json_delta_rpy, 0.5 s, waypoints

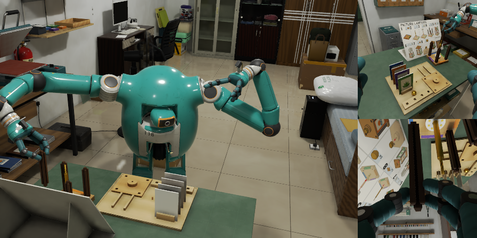R 520 -411 237, 29 67 -68, -92 39 0, 13, tips 0 -16 145, 12 15 146, -12 15 146. L 280 247 413, 59 -75 -29, -78 -62 2, 126, tips 0 75 145, 12 -74 147, -12 -74 147. Base. Camera 1618 30 873, -91 4 -40, 2 100 4

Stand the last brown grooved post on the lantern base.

{"right": {"position": {"x": 0.2, "y": 0.0, "z": -70.2}, "rotation": {"roll": -0.1, "pitch": 0.0, "yaw": -0.1}, "grip": 0.00, "thumb": {"thumb_x": 0.0, "thumb_y": 9.8, "thumb_z": -4.1}, "index": {"index_x": 0.0, "index_y": -7.4, "index_z": -3.2}, "middle": {"middle_x": 0.0, "middle_y": -6.4, "middle_z": -2.6}}, "left": {"position": {"x": 0.1, "y": 0.0, "z": -0.1}}, "base": {"forward": 0.1, "left": 0.1, "turn_left": 0.0}}
